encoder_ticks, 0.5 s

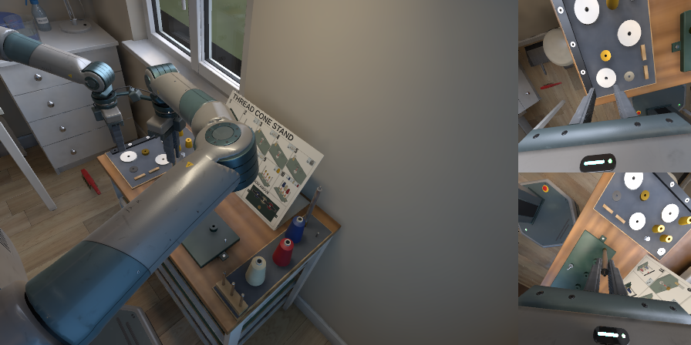R joints 98 -8 -97 80 -81 83 147, 540 191 170, 0 0 -100, 87 50 0, 16. L joints 101 76 -115 123 -96 77 -138, 452 436 81, 0 0 -100, -8 -100 0, 43. Torso joints 654. Base. Camera 269 -418 798, 52 46 -72, 75 -64 13
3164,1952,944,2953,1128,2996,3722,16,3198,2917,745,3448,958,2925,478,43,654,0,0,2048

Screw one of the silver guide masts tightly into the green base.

3165,1952,944,2951,1130,2997,3726,32,3198,2917,745,3448,958,2924,478,43,654,0,0,2048
